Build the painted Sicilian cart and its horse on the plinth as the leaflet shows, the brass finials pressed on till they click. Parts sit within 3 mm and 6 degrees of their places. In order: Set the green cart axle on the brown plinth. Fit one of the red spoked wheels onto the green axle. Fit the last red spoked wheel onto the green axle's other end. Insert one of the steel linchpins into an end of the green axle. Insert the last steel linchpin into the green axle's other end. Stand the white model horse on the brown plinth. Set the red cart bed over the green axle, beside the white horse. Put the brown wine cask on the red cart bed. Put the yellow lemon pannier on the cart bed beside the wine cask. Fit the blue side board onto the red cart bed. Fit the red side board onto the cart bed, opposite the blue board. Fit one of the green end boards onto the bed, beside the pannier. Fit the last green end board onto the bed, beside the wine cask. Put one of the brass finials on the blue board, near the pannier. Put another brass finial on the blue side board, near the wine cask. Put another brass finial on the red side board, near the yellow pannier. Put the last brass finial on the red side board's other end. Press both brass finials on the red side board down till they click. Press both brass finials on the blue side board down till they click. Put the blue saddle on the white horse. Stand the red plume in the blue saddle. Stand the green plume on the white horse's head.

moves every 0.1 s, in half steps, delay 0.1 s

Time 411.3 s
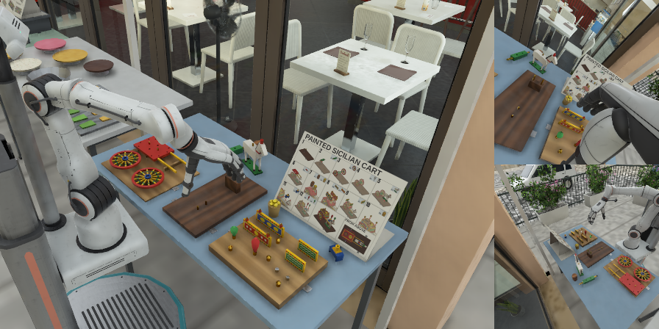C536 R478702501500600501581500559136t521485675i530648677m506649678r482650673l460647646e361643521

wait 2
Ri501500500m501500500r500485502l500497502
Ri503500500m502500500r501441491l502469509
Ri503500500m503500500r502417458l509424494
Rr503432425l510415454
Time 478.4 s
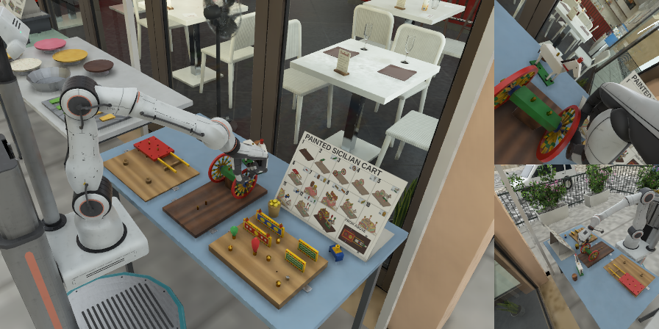C536 R510744557514598490570497571000t524551654i526580656m509562596r486559586l469557577e389640513

R498510499
R498512499
R500514500
R500516500
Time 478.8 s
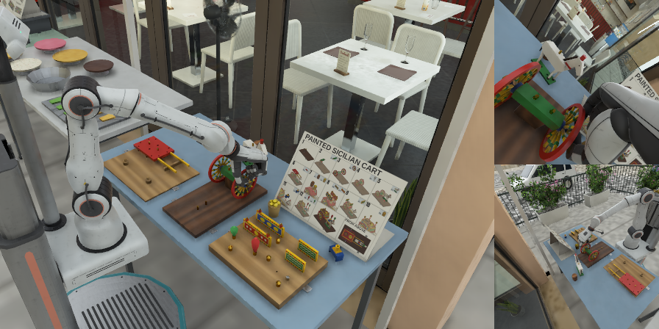C536 R510747557514598490570497571000t524551654i526580656m509562596r486559586l469557577e390641513

R501514498
R501512498
hold
R498502499
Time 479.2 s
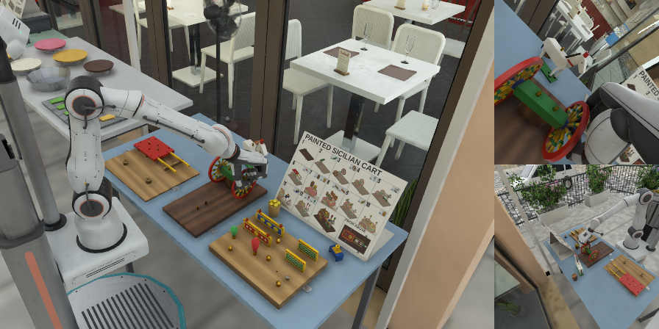C536 R510750557514598490570497571000t524551654i526580656m509562596r486559586l469557577e392641514

hold
hold
Rt500501500
Ri500499500
Rt500499500i500501500
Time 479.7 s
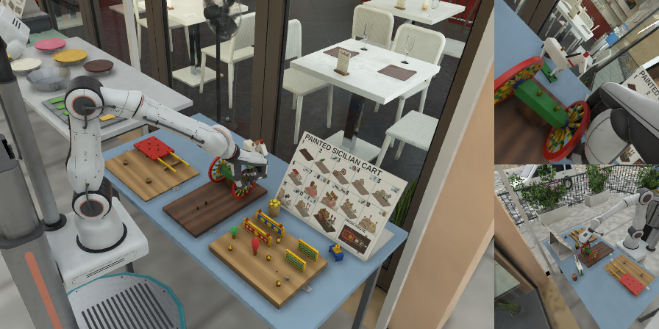C536 R510751557514598490570497571000t524551654i526580656m509562596r486559586l469557577e392641514

Rt500499500
Rt500498500i500502500
Rt500497500i499503500
Rt500494500i499507500m500500501r500500501l500500501
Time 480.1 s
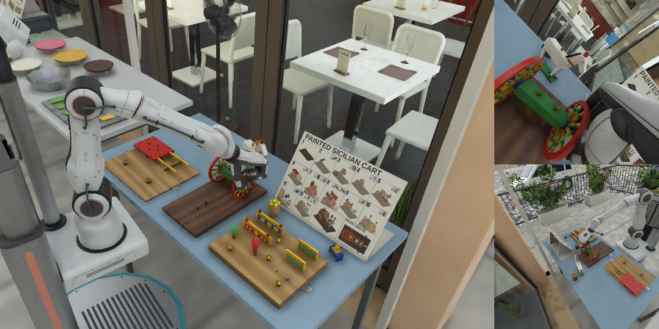C536 R510751557514598490570497571001t524549655i526582657m509562597r486559586l469557577e392641514

Rt500496500m500500503r500498504l500499502
Rm500500503r500498505
Rm500500503r500498504l500500502
R500496500m500500503r500500503l501500502
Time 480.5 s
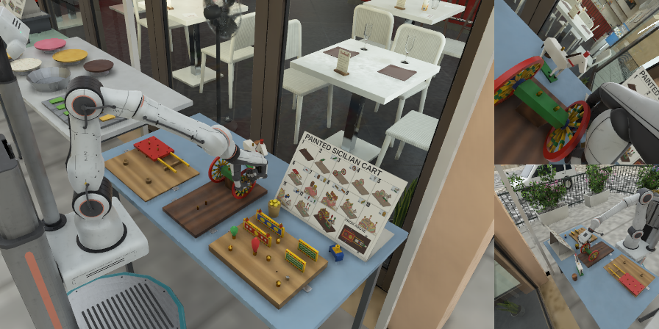C536 R510751557514598490570497571009t524545655i525589657m509562600r486557590l469556579e392641514

R497480501m500500503r500500503l501500502
R493464502t500499500m500500503l500500502
R494454492497504501500m500500503l500500502
R502454477496510501500m500500503l500500502
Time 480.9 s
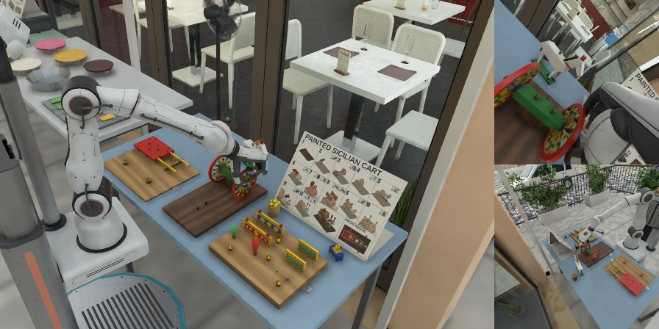C536 R510746557515598490570497571009t524545655i525589657m509561603r486557593l469556582e389641513

R513472450489520500500
R523492423485528501500l501499501
R527500412482532498500l501499501
R527500410480534497500
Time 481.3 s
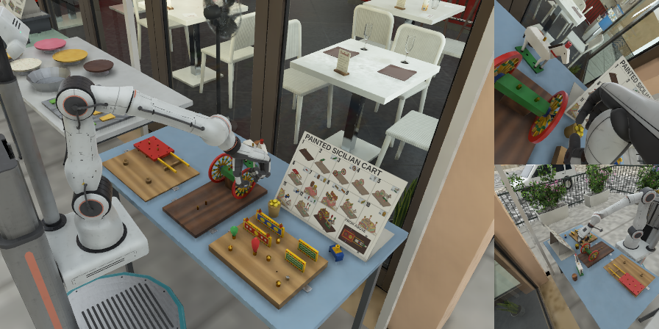C536 R513741544511597480581503558010t524544655i525589657m509561605r486557594l470556584e387640512

R529498411480534497500
R530500409479534499500
R527500410479532499500
R530500409480532497500
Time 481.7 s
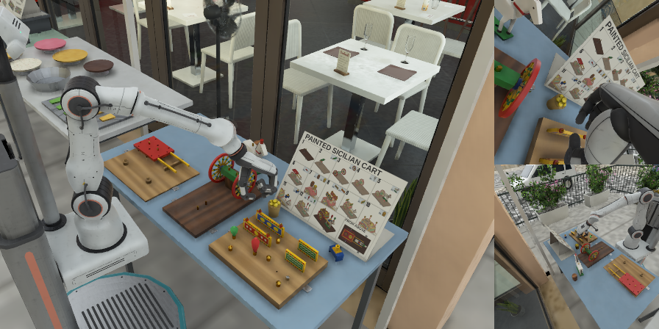C536 R519741524505594465593508535010t524544655i525589657m509561605r486557594l470555584e390641513

R530500409480532497500
R528502413479532499500
R530502409477534498500
R529502411478532497500
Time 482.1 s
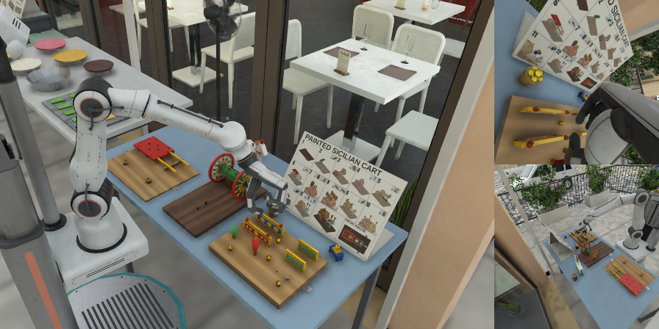C536 R525741503495588454599511510010t524544655i525589657m509561605r486557594l470555584e398642513

R530500409478532497500
R530500409479532499500
R530502409479532499500
R528504408479532499500
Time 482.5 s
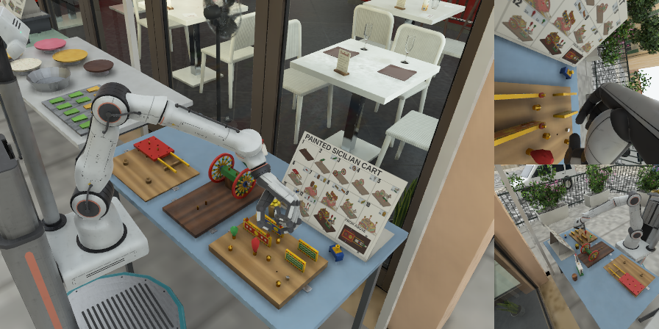C536 R531741483483582445598509484010t524544655i525589657m509561605r486557594l470555584e410645513

R529504411479532499500
R529508411479532499500
R524536426480528497500
R517564446482524498500
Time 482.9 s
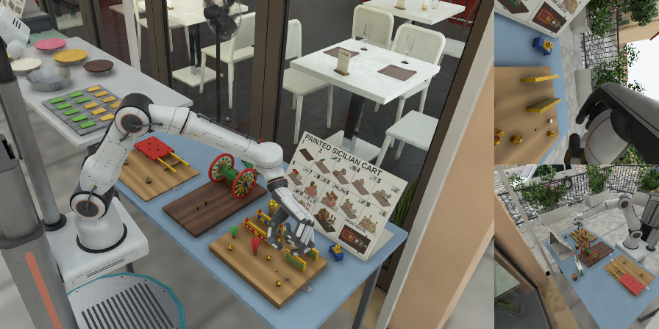C536 R537742463469574441591505459010t524544655i525589657m509561605r486557594l470555584e425652511

R507576473487516500500
R501566492491508501500
R498538499
hold
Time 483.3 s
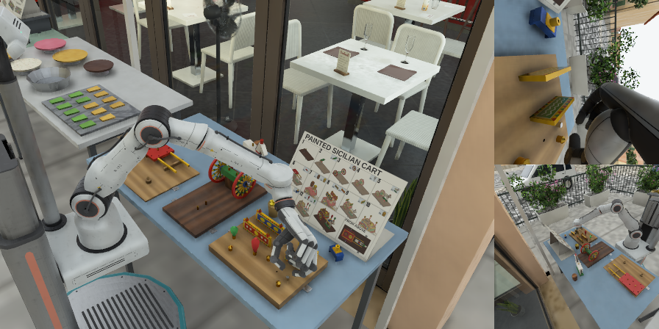C536 R538756458463570439586502449010t524544655i525589657m509561605r486557594l470555584e438661511

R497498501
hold
hold
hold
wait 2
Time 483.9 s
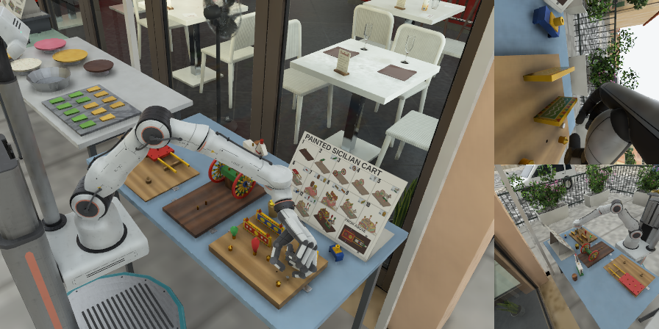C536 R538757458463569438586501450010t524544655i525589657m509561605r486557594l470555584e439661511

hold
R497514503
R497532503
R497538501
R497530501501500498500
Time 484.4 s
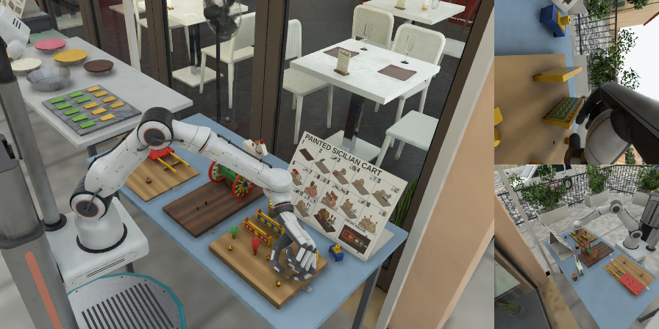C536 R538761458463569438586501450010t524544655i525589657m509561605r486557594l470555584e440662511

R497516501
hold
hold
Rt500503500i500497500
Rt500505500i500495500
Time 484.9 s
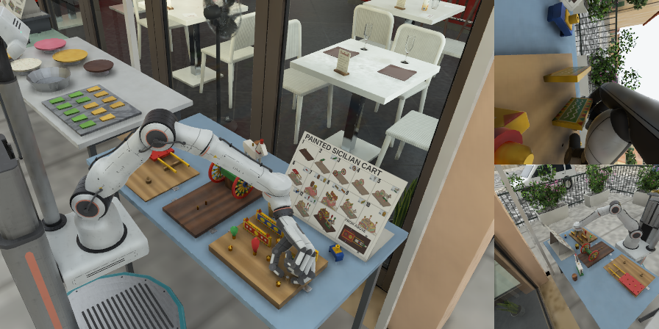C536 R538765458463570439586501450010t524544655i525589657m509561605r486557594l470555584e441664511

Ri500495500
Rt501503500i501494500
Rt500502500i501494500
Rt500503500i501494500
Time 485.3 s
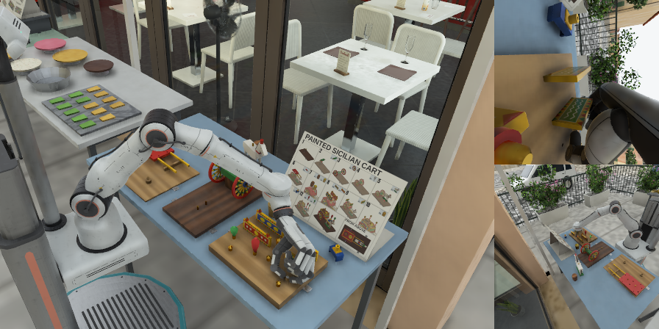C536 R538765458463570439586501450001t524549655i526583657m509561605r486557594l470555584e441663511

Rt500503500i501494499
Rt500499500i500498499
Rt500501499i500497498m500501499r500501499l500500499
Rt501504498i501495497m500499495r500500496l501500496
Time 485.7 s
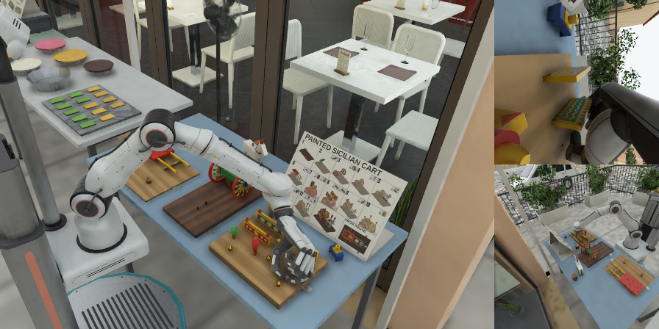C536 R538765458464570439586501450000t524550655i526580657m509561605r486557594l470555584e441663511

Rt501503498i501497498m500500495r500500496
R497492501t500501499i500498499m500500495r500500496l501501496
R497486501m500500496r500501496l500501497
R497478501m500501497
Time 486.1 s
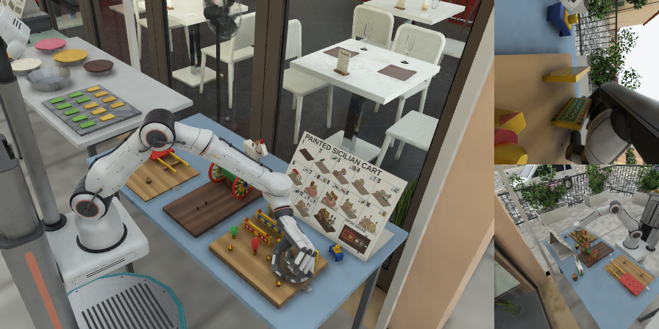C536 R538764458463570439586501450000t524550654i526579657m509562599r486557589l470556580e441663511

R498474499r499502498
R498472499
R496474499
R497478501
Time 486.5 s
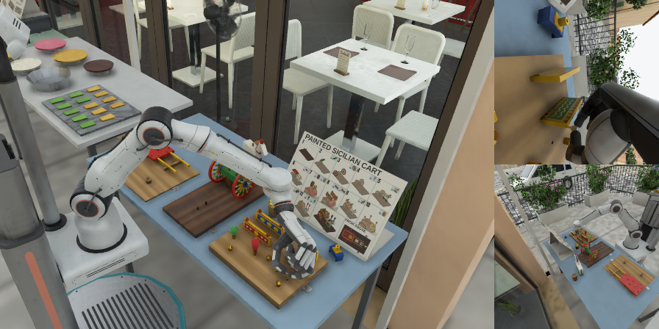C536 R538759458464570439586501450000t524550654i526579657m509562597r486559586l470557578e439662511

R497482501
hold
R498496499
hold
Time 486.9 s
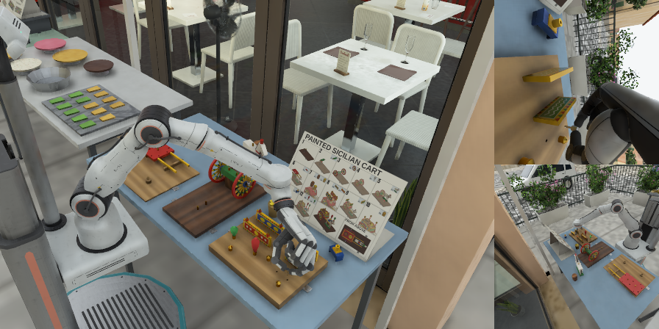C536 R538756458464570439586501450000t524550654i526579657m509562597r486559586l470557578e438661511

hold
R485474495500498500500
R470450488500496500500
R457426483500494500500
R448414480502492501500
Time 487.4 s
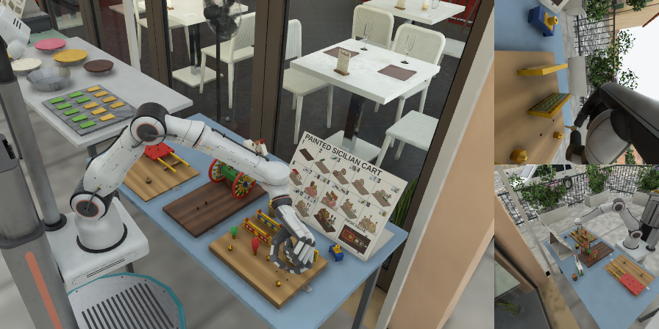C536 R535751457465570438587501451000t524550654i526579657m509562597r486559586l470557578e434657511

R443406482502490501500
R440408490500488500500t501503499i501497499m500500499r500500499
R437416510499486502500l500501499
R434426532499482502500t501504499i501496499m500500497r500501497l500501498
